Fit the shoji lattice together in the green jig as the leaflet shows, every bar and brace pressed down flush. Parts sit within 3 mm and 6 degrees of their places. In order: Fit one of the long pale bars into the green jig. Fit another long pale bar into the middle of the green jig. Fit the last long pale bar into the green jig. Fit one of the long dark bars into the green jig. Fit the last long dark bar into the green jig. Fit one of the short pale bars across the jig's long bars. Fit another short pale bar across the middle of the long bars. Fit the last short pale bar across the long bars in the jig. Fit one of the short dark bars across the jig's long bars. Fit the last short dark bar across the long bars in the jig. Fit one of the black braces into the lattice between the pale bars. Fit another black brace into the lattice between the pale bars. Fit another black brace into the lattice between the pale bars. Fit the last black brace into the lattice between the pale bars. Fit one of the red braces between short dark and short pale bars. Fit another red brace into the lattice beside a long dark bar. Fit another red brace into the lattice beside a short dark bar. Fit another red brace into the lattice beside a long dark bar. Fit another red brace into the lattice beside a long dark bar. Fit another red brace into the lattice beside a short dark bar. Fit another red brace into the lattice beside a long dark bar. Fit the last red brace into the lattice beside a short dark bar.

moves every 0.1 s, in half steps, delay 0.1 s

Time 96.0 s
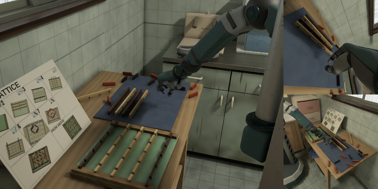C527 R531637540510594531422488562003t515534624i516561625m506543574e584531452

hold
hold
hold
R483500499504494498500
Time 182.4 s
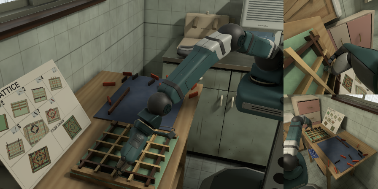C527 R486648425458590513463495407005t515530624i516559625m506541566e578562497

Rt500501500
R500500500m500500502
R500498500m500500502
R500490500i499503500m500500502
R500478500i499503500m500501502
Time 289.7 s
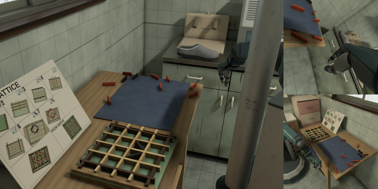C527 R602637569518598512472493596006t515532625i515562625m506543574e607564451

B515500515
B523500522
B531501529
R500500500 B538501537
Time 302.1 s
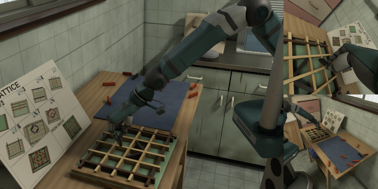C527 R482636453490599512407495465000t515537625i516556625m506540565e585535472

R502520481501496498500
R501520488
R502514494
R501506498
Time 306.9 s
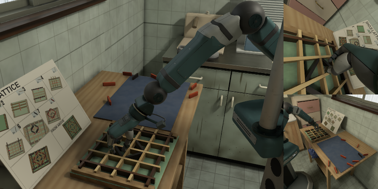C527 R483647449490599512407496463010t515529625i515565626m506542573e580539470

R500470500498502499500m500501501
R499452502497504500500m500501501
R492454504492510501500
R484474508484520500500
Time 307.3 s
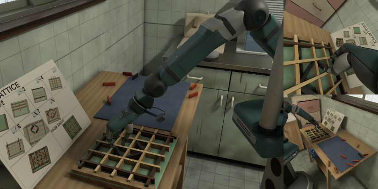C527 R482638449490599510406494466010t515529625i515565626m506543574e583536471

R479492511479528501500
R477500513478528503500
R477500513478528503500
R476500511476528501500
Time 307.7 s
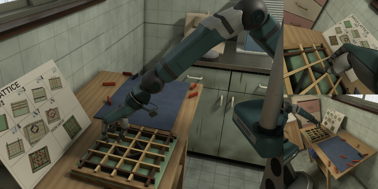C527 R477637451490599495401489488010t515529625i515565626m506543574e581537472

R476500511476528501500
R477500513476528501500
R479500514476526504500
R477502513476526504500
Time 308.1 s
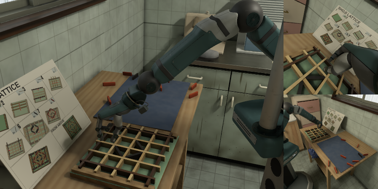C527 R472637453487597482401488508010t515529625i515565626m506543574e580539473

R479502511475526503500
R479500511475526503500
R480500512475526503500
R477502513475524503500
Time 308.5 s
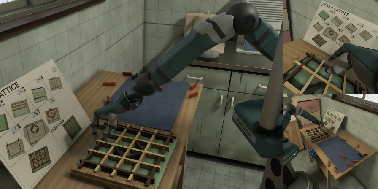C527 R467637454480592467405490529010t515529625i515565626m506543574e578541475

R481502511479520504500
R489500507486514502500
R495500503492508501500
hold
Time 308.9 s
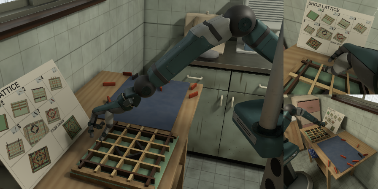C527 R464637456473587458410493543010t515529625i515565626m506543574e576543475

hold
hold
hold
B506500493
B517500481
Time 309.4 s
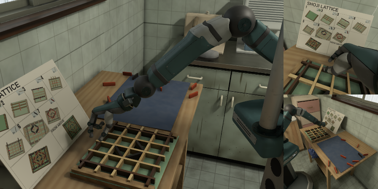C527 R463637457472586458411493544010t515529625i515565626m506543574e575544477

R499500507 B530499466
B541498453
B550497444
R502498501 B557497437
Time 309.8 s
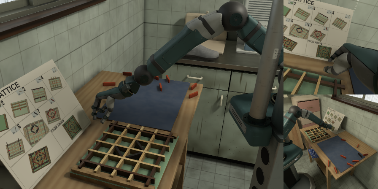C527 R462637498467586462417493555010t515529625i515565626m506543574e576544502

B562496432
B565496428
B565496428
B562496432
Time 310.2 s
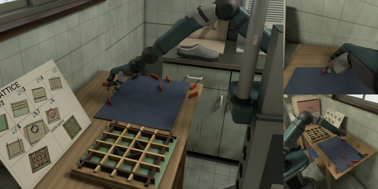C527 R472637563460586470431493572010t515529625i515565626m506543574e584543543

B556496437
B549497446
B540498457
B530499469
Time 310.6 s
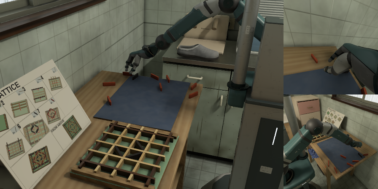C527 R488637608456586476443493582010t515529625i515565626m506543574e594543568

R501500498 B517499482
R500500497
R498500496
hold
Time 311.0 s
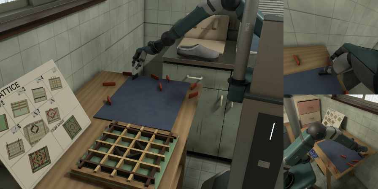C527 R493637621455586478446493584010t515529625i515565626m506543574e600543579

hold
R500500500 B500500500
hold
hold
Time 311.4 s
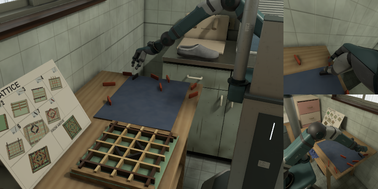C527 R493638620455586478446493584010t515529625i515565626m506543574e599544579

hold
R503512502
R506528505500502500500
R506540505
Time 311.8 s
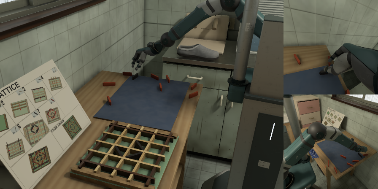C527 R494640621455586478446493584010t515529625i515565626m506543574e598545579

R505544504
R503540502
R503530502
R502522501
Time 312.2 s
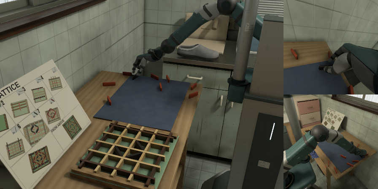C527 R494648621455586478447493584010t515529625i515565626m506543574e596548581

R500514500
hold
hold
hold
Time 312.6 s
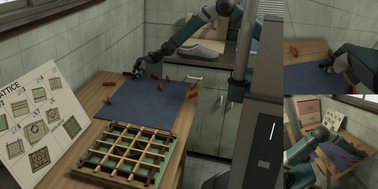C527 R494651621454586478447493584010t515529625i515565626m506543574e595550581

Rt499506500i500494500
hold
Rt500506500i501494500
Rt500506500i501494500
Rt500506500i500494500
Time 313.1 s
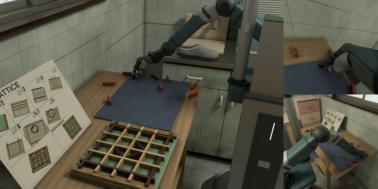C527 R494651621454586478447493584001t515535625i516559626m506543574e595550581

Rt500506500i500493500
Rt501504498i501495498
Rt501507497i502492497m500500498
Rt501511495i502489495m500500497
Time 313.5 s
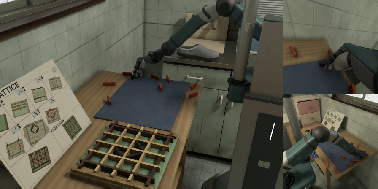C527 R494650621454586478447493584000t515537625i516556626m506544574e595550581

Rm500500497
R502494501m500500497
R500486500t501511497m500500497
R500472500i502490497m500500497
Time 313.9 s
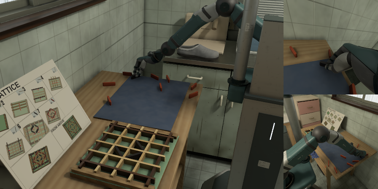C527 R494650622454586478447493584000t515537624i516555625m506544570e596549581

R501456498
R516446500499502502500m500500497
R540444501500504500500
R563454501500504500500
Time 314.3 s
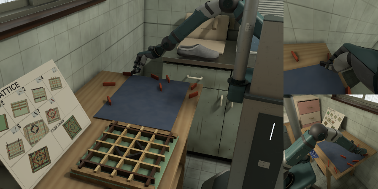C527 R497640622454586479448493585000t515538625i517556626m506544567e601542579

R581478500500506500500i501489496m500500497
R576496501500506500500
R556500501498506499500
R530500501m500501498
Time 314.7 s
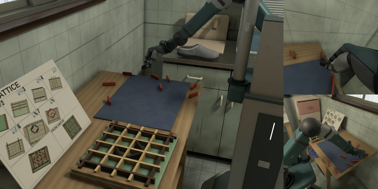C527 R512636622452586481452493587000t515538625i516556626m507544564e610533577

R513502500
hold
R500500500
hold
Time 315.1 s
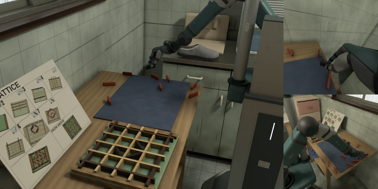C527 R515636622453586481452493588000t515538625i516556626m507545563e611533577

hold
Rm499498499
hold
Rm499498500
hold
Rm500499501
Rm500499501
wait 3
B499500500
B494500501
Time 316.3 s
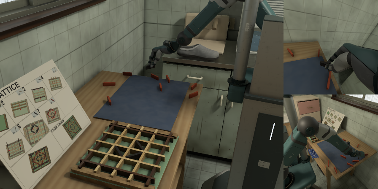C527 R515636622453586481452493588000t515538625i516556626m506542563e611533577

B488500503
B481500505
B475500506
B468500507
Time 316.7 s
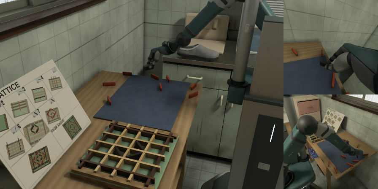C527 R512636616453586480452494587000t515538625i516556626m506542563e608533573

B462500508
B457500510
B452500512
B448499513
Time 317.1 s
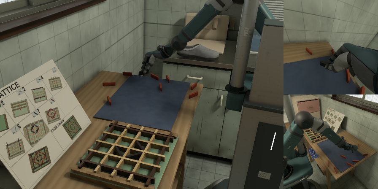C527 R503636595454586479449493586000t515538625i516556626m506542563e599533552

B443499514
B439499513
B435499514
B432499516
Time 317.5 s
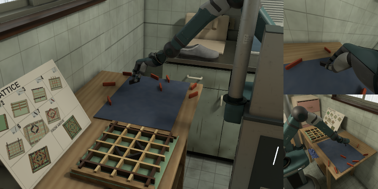C527 R492636570454586477446493584000t515538625i516556626m506542563e591533532

B430499516
B428499516
B427499517
B427499517
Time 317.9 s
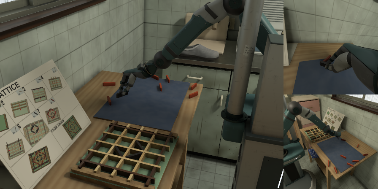C527 R478636529456586475442493581000t515538625i516556626m506542563e577533493

B427499518
B428499517
B428499517
B430499517
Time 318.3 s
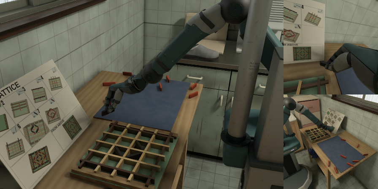C527 R467636491457586473437493578000t515538625i516556626m506542563e568533460

B432499516
B435499515
B439499514
B443499513
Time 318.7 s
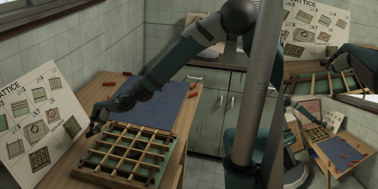C527 R458636455458586471434493575000t515538625i516556626m506542563e561533430

B447499512
B452499511
B457499509
B463499508
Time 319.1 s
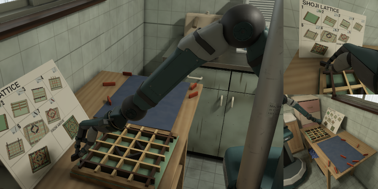C527 R452636427460586469431493572000t515538625i516556626m506542563e556533407

B468500506
B475500504
B481500504
B488500504
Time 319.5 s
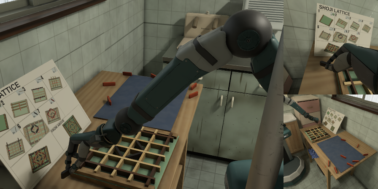C527 R450636412460586468430493571000t515538625i516556626m506542563e554533395

B494500503
hold
hold
hold
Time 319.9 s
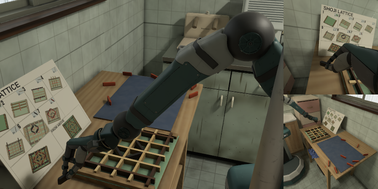C527 R449636409460586468429493570000t515538625i516556626m506542563e554533393

B500500500
hold
hold
R514500518500504500500
R527500539500508500500
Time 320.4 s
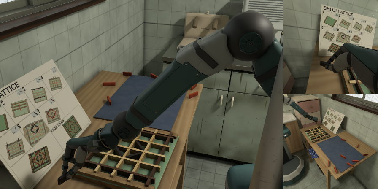C527 R449636409460586468429493570000t515538625i516556626m506542563e554533393

R543498562497514500500
R556500577497518500500
R560500585498520499500
R562500587498520499500
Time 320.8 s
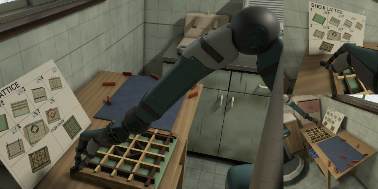C527 R458636421457586471437494577000t515538625i516556626m506542563e558530397

R562500587498522499500
R562500587497522500500
R562500589498522499500
R562500589498522499500
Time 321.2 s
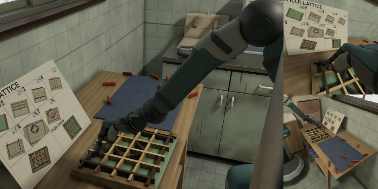C527 R471636439453585477450496586000t515538625i516556626m506542563e564528403

R563500588498522499500
R560502583497522500500
R546516564498516499500
R529528544500510500500
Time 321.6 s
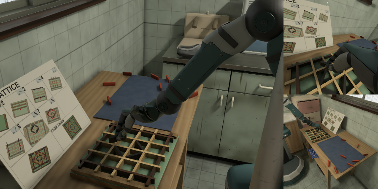C527 R484636457450585483464498593000t515538625i516556626m506542563e569526408

R515526522
R508518509500502500500
R505508504
hold
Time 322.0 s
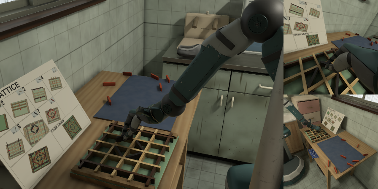C527 R488641462449585485469498595000t515538625i516556626m506542563e568529412

hold
R500500500
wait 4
R500502500
R501502498
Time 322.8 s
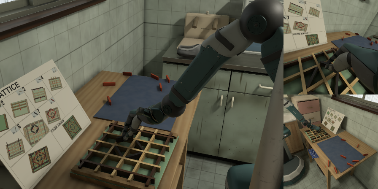C527 R488642463449585485469498595000t515538625i516556626m506542563e568529412

R501504498
R500506500
R500506500
R500504500
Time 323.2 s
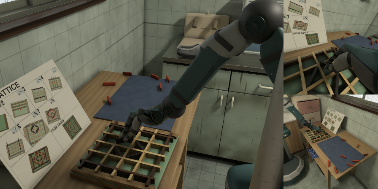C527 R488643462449585485469498595000t515538625i516556626m506542563e567529412

hold
hold
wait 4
R500494500
R500490500
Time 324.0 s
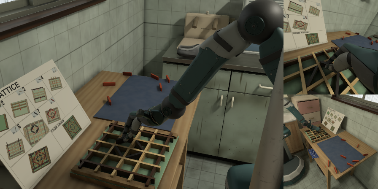C527 R488643462449585485469498595000t515538625i516556626m506542563e567529412

R497492495
R492498491499498502500
R492504494
R497508498
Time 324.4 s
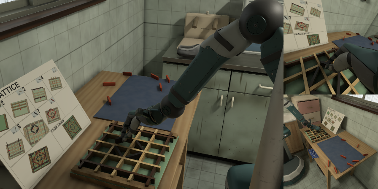C527 R486642461449585485468498595000t515538625i516556626m506542563e567529412

R500506500
hold
R500498500
R500496500
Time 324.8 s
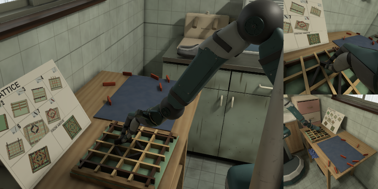C527 R486643461449584485468498595000t515538625i516556626m506542563e567530412

R500496500
hold
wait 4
R502496501
R502494501
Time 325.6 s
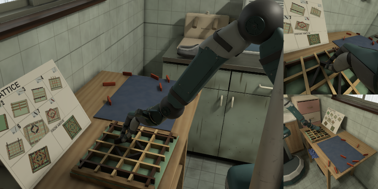C527 R486642461449584485468498595000t515538625i516556626m506542563e567529412

R503496500500500500500
R503500502
R505500504501500498500
R506500505
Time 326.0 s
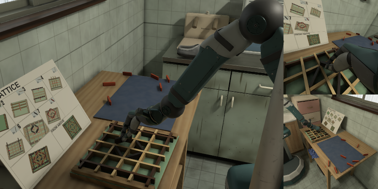C527 R487642462449585485468498595000t515538625i516556626m506542563e568529412

R506500505
R505500504
hold
hold
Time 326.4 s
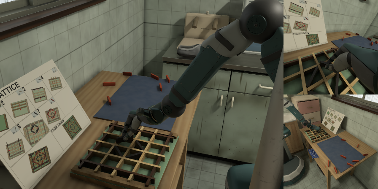C527 R488642462449585485468498595000t515538625i516556626m506542563e568529412

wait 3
R500500500
R500502500502500501500
R500504500
R500506500
R500504500
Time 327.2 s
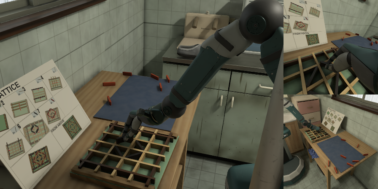C527 R488642462449585486468497595000t515538625i516556626m506542563e568529412

R500504500
hold
hold
hold
